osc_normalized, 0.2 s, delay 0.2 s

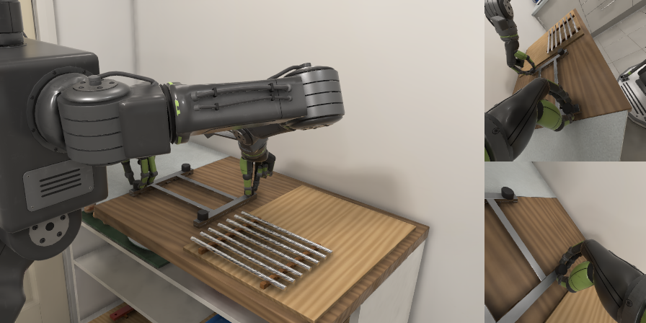R 545 -80 35, -1 0 -100, 90 44 -1, 19, tips 15 29 124, 24 65 126, 6 63 124, -10 42 56, -22 41 51. L 371 150 34, 0 0 -100, -24 97 0, 19, tips 15 -29 124, 24 -63 126, 7 -63 125, -10 -42 57, -22 -42 51. Base. Camera -285 -731 524, 72 59 -37, 65 -76 4

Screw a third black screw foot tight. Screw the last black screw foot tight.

[0.003, 0.000, -0.004, 0.013, -0.005, -0.617, 0.92, 0.005, 0.006, -0.006, 0.000, 0.000, 0.000, 0.000, 0.000, 0.000, 0.000, 0.000, 0.000, 0.000, 0.000, 0.000, 0.004, -0.001, -0.006, 0.002, 0.001, -0.436, 0.93, 0.006, -0.006, -0.001, -0.006, 0.006, 0.000, 0.000, 0.000, 0.000, 0.000, 0.000, 0.000, 0.000, 0.000, 0.000, 0.000, 0.000, 0.000]
